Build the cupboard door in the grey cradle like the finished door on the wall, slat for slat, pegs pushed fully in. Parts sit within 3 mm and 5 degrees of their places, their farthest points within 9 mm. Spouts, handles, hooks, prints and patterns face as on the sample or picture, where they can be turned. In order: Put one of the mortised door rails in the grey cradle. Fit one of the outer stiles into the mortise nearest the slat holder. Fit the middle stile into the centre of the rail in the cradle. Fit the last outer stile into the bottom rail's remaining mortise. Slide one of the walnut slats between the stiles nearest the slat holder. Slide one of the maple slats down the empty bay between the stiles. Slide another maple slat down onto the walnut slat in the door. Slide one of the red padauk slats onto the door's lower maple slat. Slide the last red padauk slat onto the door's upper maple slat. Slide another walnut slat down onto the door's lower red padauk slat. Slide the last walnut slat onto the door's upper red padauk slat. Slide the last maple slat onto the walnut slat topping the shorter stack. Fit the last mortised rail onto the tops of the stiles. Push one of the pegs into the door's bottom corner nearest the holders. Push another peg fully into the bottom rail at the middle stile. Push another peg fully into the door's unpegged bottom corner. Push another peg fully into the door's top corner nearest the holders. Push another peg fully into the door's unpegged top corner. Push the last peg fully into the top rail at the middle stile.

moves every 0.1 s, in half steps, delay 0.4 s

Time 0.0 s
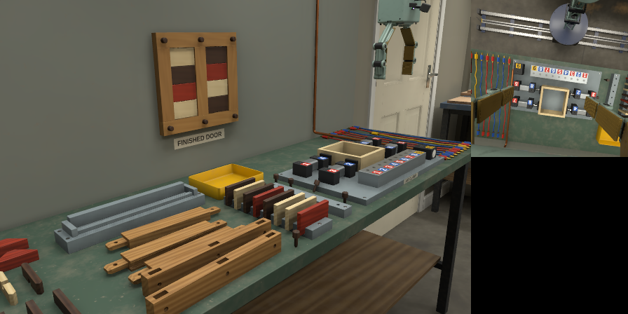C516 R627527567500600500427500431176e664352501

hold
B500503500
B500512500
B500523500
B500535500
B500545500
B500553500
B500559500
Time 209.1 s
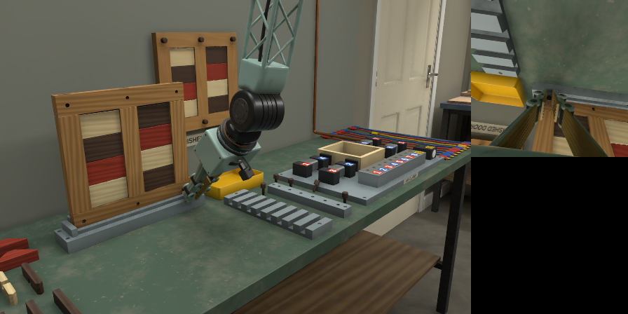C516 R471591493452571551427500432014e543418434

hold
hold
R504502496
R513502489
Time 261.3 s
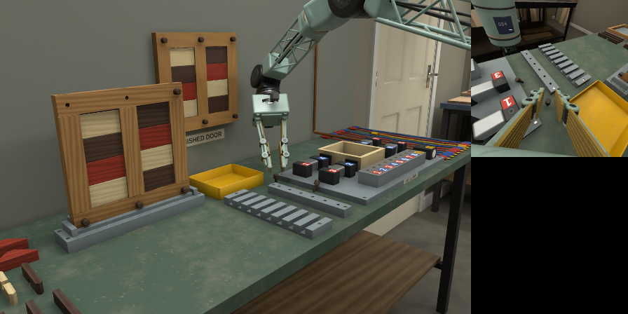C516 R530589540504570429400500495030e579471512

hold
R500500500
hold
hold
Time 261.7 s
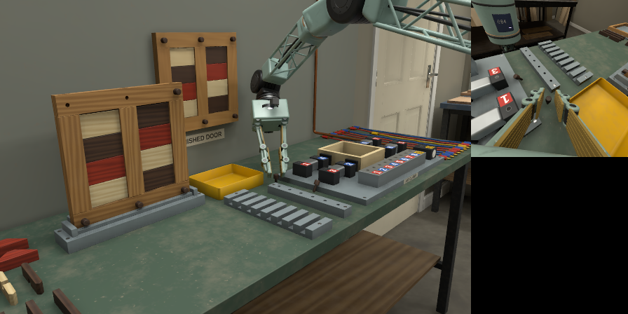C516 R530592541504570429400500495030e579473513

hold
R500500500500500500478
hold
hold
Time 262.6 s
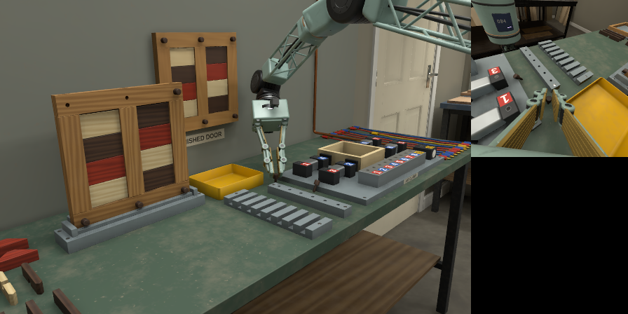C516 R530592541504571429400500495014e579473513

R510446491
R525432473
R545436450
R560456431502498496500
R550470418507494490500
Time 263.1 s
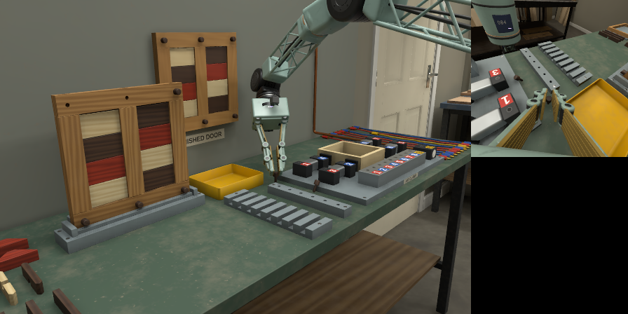C516 R530588540503571429400500495014e580468511

R520472415517486485500
R488470421525478479500
R465470432531476478500
R453470446531478480500
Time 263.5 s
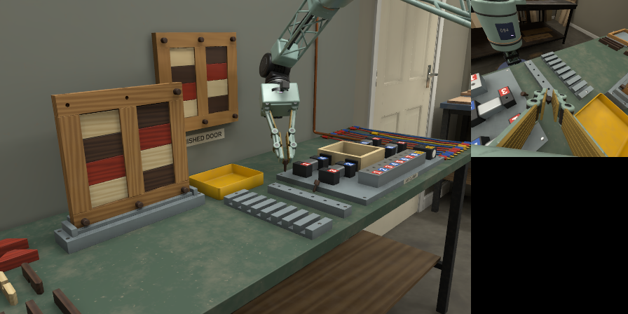C516 R540577529503572430400500496014e585445503

R446470451531478484500
R440472453533480488500
R438472453535480490500
R436470455534480494500
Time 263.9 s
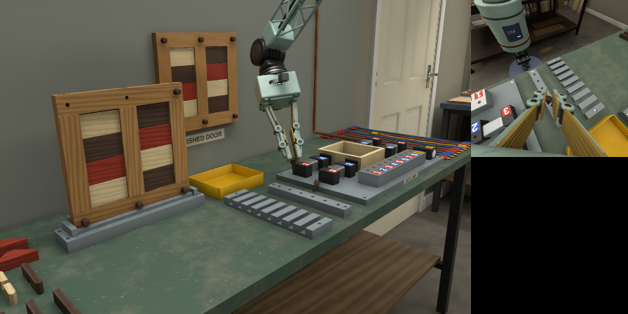C516 R537571513521582446402514484014e574427483

R434470455534480496500
R432470452534480498500
R430470452534480502500
R430468450534480504500
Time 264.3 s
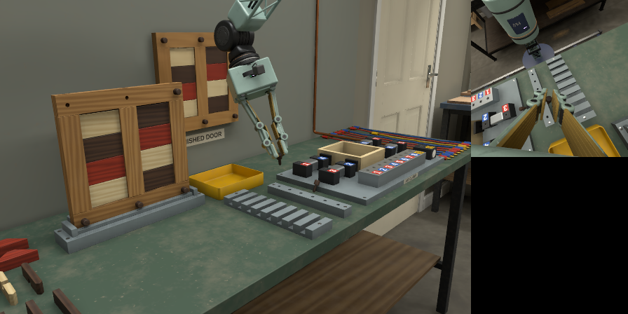C516 R524565503535589470407528475014e563417462

R428468450534480506500
R427468448532478510500
R425466448531478512500
R423464446531478516500
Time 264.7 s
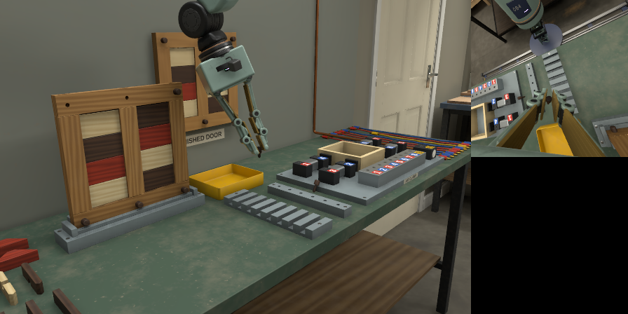C516 R510559494538592499412536470014e556409441

R421464444529478518500
R419464444527478519500
R417462442523478523500
R415462440521478525500
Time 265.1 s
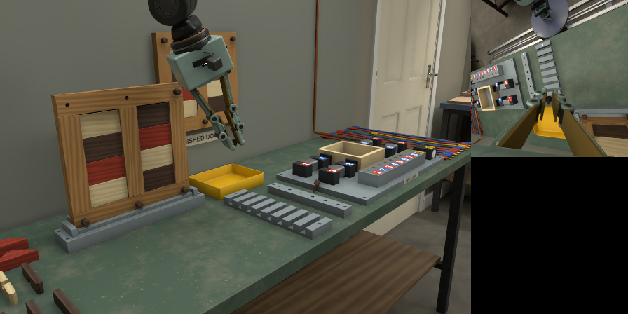C516 R494551483531592526414538465014e554402421

R413460439519478527500
R413462439517478527500
R413460439513478529500
R413460439510478531500
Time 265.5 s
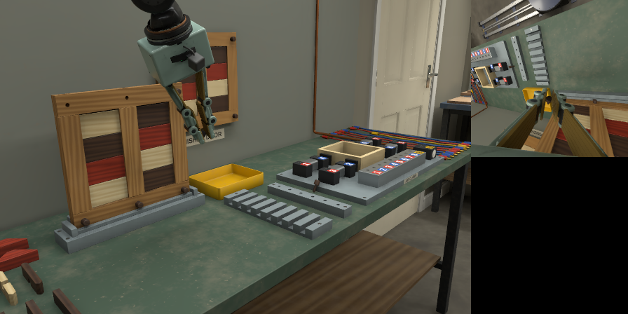C516 R476544470512587547415534459014e556396404

R411462441506478530500
R407462441504478530500
R407464447502478530500
R410470455501478528500
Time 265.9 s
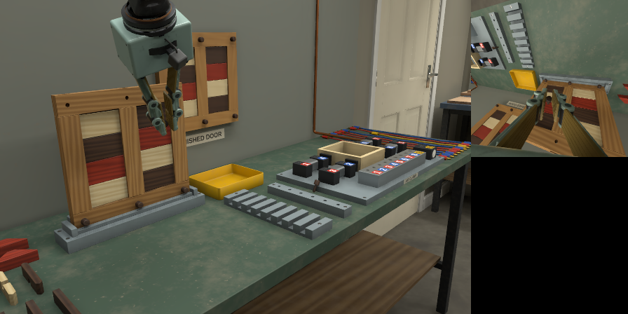C516 R458535457488581557417523450014e558392393

R420476468497482524500
R435486485497486518500
R454494500497490512500
R471500511
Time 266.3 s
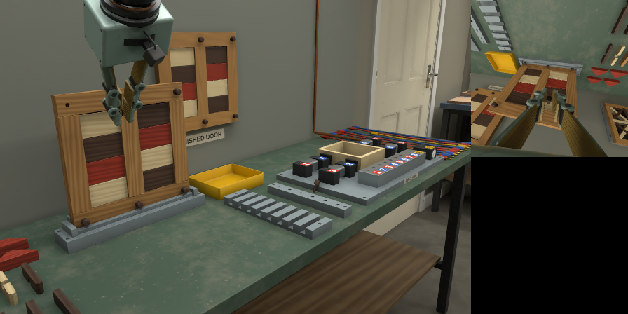C516 R438527445465575556422509439014e559390388

R485502513
R493502510
hold
hold
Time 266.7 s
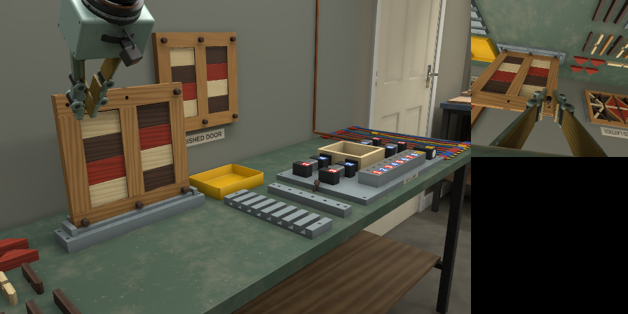C516 R426525441453571552427501432014e558392388

hold
R500502502
hold
hold
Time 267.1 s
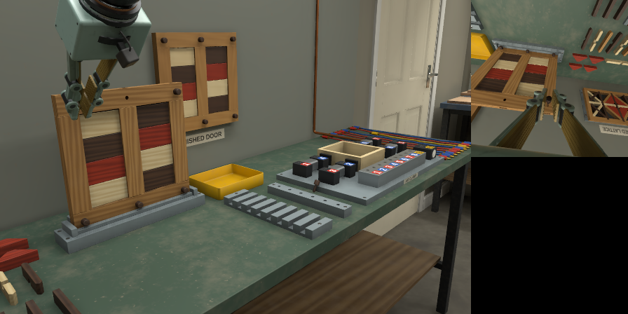C516 R424525443452571551427500432014e557392389

hold
R496500506
R490500509
R485502513
R483500515
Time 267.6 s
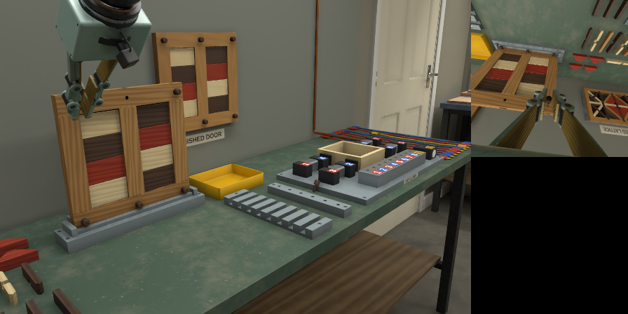C516 R424525443452571551427500432014e557392389

R485500513502500502500
R488500509
R490498509
R491496512
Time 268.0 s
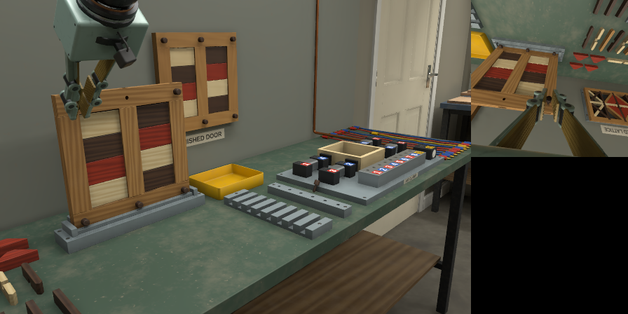C516 R422525445452571552427500432014e555394391

R493498514500498500500
R493500514
R491502512
R489504511
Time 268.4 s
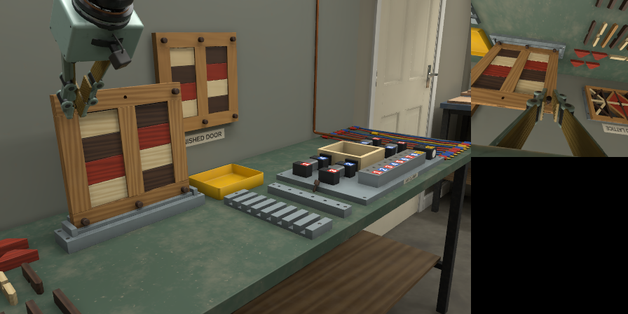C516 R419525448452571552427500432014e554395392

R485502513
R485500517
R487498515
hold
